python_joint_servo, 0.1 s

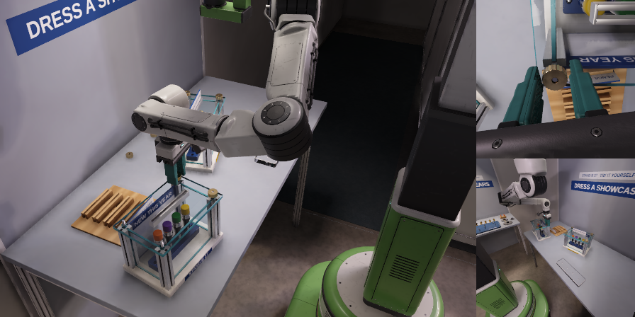R joints -112 75 110 118 -67 -80 -12, 541 252 184, 1 -1 -100, -4 100 -1, 32. Torso joints 568. Base. Camera 37 965 906, 32 -72 -61, -91 -42 1
arm.servo_j([-1.962, 1.302, 1.923, 2.061, -1.166, -1.391, -0.217])
arm.gripper.move(0.032)
torso.move(0.568)
base.move(0.000, 0.000, 0.000)

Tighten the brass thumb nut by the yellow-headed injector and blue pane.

arm.servo_j([-2.004, 1.207, 1.867, 2.071, -1.109, -1.491, -0.704])
